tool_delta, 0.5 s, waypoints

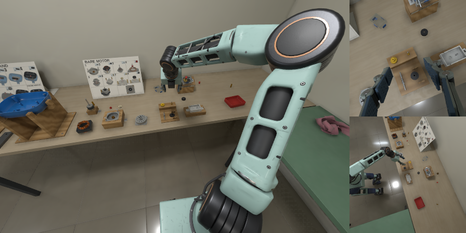R -18 421 637, -1 83 56, 100 0 2, 70. Base. Camera 660, 0 72 70, 100 0 0

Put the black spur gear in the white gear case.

R428500608500500500500
